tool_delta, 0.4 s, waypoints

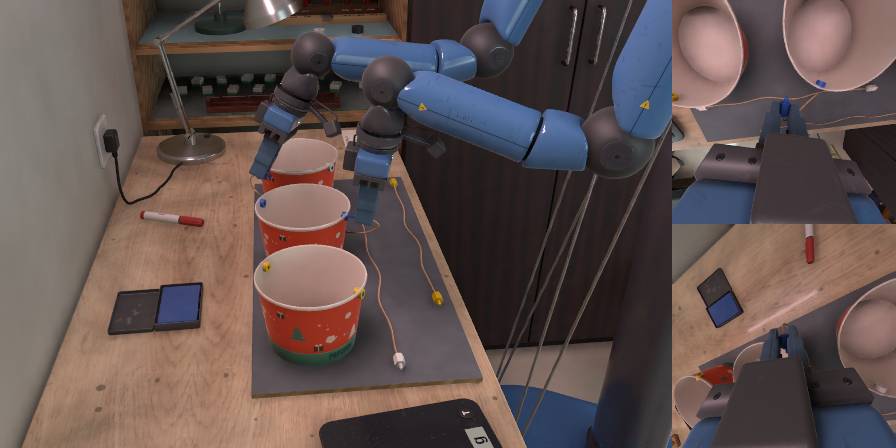R -139 523 1111, -44 89 -10, 18 19 96, 14. L 44 530 957, -13 99 8, 18 -5 98, 14. Base. Camera 1506, 0 50 87, 100 1 0

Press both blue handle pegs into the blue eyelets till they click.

R503467521500502515486 L504499506500492514486 B500500500
